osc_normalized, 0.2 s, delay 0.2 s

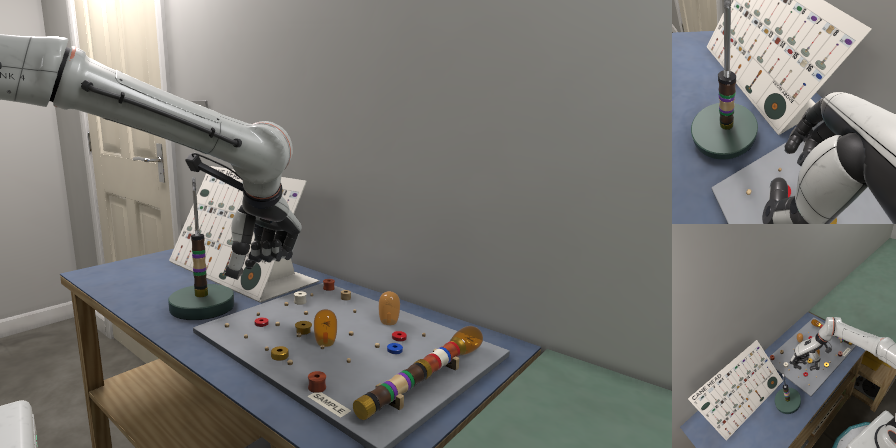R 556 129 118, -23 17 -96, 72 69 -5, 23, tips 24 35 155, 24 98 157, 9 62 105, -14 57 94, -30 55 85. Base. Camera 220 -689 429, 54 80 -24, 83 -56 0

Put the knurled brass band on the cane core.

[-0.002, -0.324, -0.103, 0.003, -0.024, -0.113, 0.65, 0.000, 0.000, 0.000, 0.000, 0.000, 0.000, 0.000, 0.000, 0.000, 0.000, 0.000, 0.000, 0.000, 0.000, 0.000, 0.000, 0.000, 0.000]
